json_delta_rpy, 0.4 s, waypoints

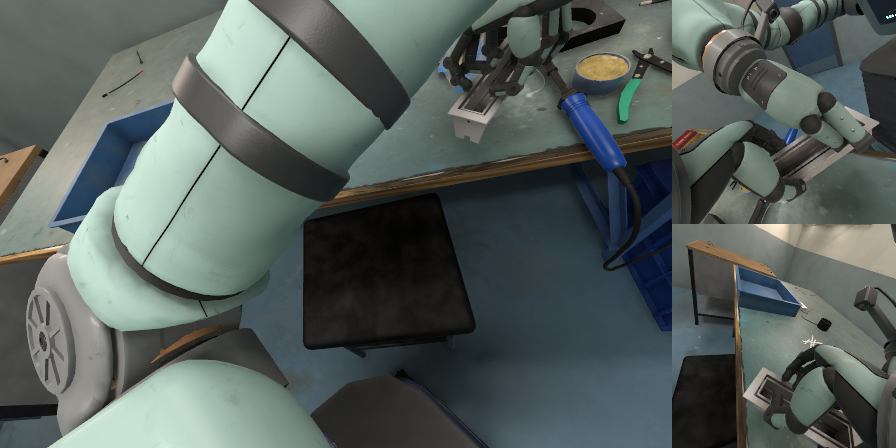R 533 206 99, -36 -4 -93, -5 100 -2, 10, tips 15 23 90, 15 55 92, 5 36 60. L 608 208 89, -24 -6 -97, -10 99 -4, 32, tips 12 -16 104, 18 -61 105, 4 -61 105. Camera 260 62 355, 16 54 -83, 67 -68 -31

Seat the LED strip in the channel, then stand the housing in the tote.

{"right": {"position": {"x": -28.1, "y": -16.2, "z": 41.6}, "grip": 0.12, "thumb": {"thumb_x": -0.2, "thumb_y": 0.1, "thumb_z": -0.2}, "index": {"index_x": -0.4, "index_y": 0.5, "index_z": -0.4}, "middle": {"middle_x": 0.0, "middle_y": 0.1, "middle_z": 1.7}}, "left": {"position": {"x": -0.1, "y": -0.1, "z": 0.5}, "grip": 0.21, "thumb": {"thumb_x": 3.0, "thumb_y": -19.0, "thumb_z": -4.0}, "index": {"index_x": -1.0, "index_y": 12.0, "index_z": -3.0}, "middle": {"middle_x": 0.0, "middle_y": 7.3, "middle_z": -1.8}}}
